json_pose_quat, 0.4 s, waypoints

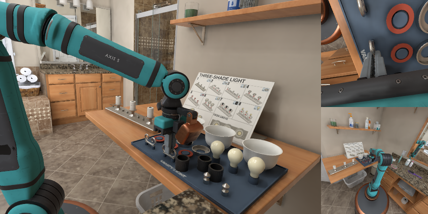R 499 -62 845, 0 0 -100, 91 42 0, 5. Base. Camera 299 -630 1156, 26 93 -26, 96 -26 5
{"arm": {"position": [0.499, -0.062, 0.845], "rotation": [0.001, -0.539, -0.842, -0.001], "gripper": 0.005}, "base": [0.000, 0.000, 0.000]}

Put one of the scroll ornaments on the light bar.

{"arm": {"position": [0.497, -0.053, 0.893], "gripper": 0.000}}
